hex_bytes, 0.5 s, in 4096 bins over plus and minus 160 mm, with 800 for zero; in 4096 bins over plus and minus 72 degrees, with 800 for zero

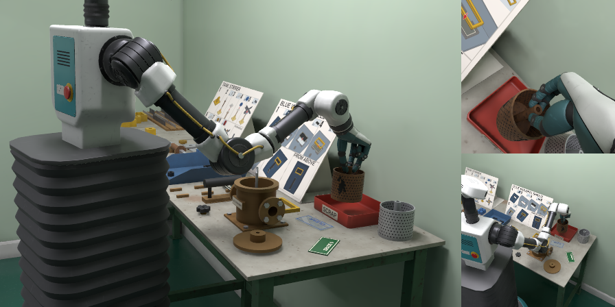R 352 432 1585, 0 100 0, 79 0 61, 8, tips 15 35 124, 25 57 126, 6 59 125, -10 43 56, -22 42 51. Base. Camera 577, 0 24 97, 100 -2 0

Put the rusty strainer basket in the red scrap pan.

7EE8329B0800800800FFF800800800800800800800800800800800800800800800800800800
